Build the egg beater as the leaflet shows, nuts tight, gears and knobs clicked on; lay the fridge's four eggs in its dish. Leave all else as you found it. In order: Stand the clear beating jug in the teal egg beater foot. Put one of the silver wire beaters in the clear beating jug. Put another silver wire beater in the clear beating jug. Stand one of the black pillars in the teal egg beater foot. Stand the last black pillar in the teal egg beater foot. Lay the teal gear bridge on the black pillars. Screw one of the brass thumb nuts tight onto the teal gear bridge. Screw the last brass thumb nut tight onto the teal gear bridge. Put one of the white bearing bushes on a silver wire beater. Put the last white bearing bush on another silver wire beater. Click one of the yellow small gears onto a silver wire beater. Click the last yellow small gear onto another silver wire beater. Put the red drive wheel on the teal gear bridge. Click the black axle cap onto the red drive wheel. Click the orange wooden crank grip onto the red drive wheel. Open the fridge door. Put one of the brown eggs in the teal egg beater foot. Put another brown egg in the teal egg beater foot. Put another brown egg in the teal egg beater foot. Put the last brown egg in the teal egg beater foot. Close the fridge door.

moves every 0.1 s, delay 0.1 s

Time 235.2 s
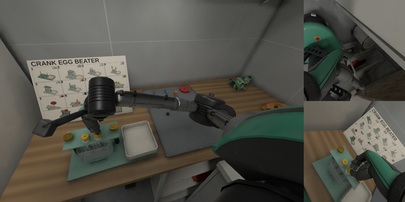C539 R456586314500600500430500571000t516541623i523556625m506555624r490541565l479539559e549568325 L419664247555481582494402482096t515512623i521394624m504394625r487393622l472396602e450600163 E466536

R500505500r500500501
R500508500
R500511500l500501500
R501516500t500499500
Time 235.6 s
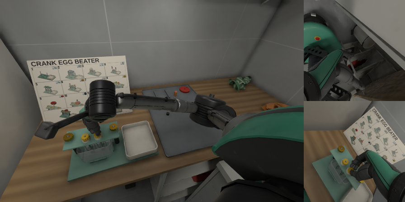C539 R456587314499600500430499571005t515536625i524558626m506556624r490540566l478538560e549569325 L419664247555481582494402482096t515512623i521394624m504394625r487393622l472396602e450600164 E466536

R501519499m500503502
R501520499m500504502
Rm500504503
Rt501498501
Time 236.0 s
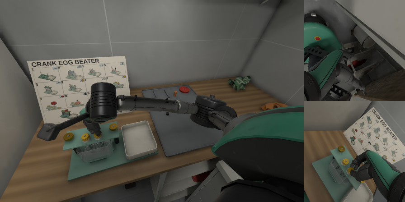C539 R456588315498600501430498571005t514537624i524558626m506556623r490540566l478539560e549569326 L419664247555481582494402481096t515512623i521394624m504394625r487393622l472396602e450600164 E466536

Ri500499499m501504504
Rt501497501
R500521500m501505505
R500522500t501504499i499496499m500503502r500500499
R499501502500500500500t502513496i498493498m500498500r500500497l501500498
Rt503522492i498489496m500494498
Rt503522491i498489496m499492497r500500497l501500497
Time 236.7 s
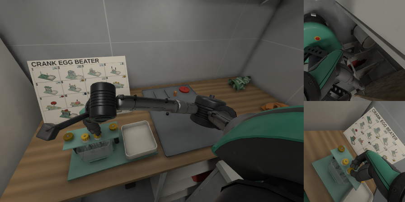C539 R456588315498600501430498571004t515537623i524556625m506556623r490540566l478539560e549569326 L419664247555481582494402481096t515512623i521394624m504394625r487393622l472396602e450600164 E466536

Rr500500497 L500500500
Rr500500497l501500498
R499501502m500499499l500500498
R499492502500501500500t502509496i498497498m501507502l500500499
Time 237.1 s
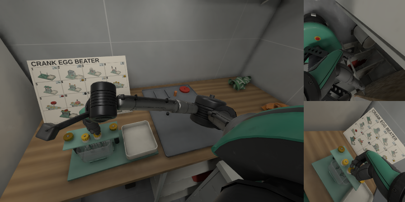C539 R456587314498600501430498571000t514540623i524556625m505550621r490540561l479539556e550569325 L419664247555481582494402481096t515512623i521394624m504394625r487393622l472396602e450600164 E466536

R500480503500502500500t501483503i502519503m501527506r500500502l500500502
R511480515500506500500t501459503i502533502m501540505l500500504
R526491529500510499500t500456501i500538499m500538501
R537503538499513499500t500471498i498525497m500523498r500500502
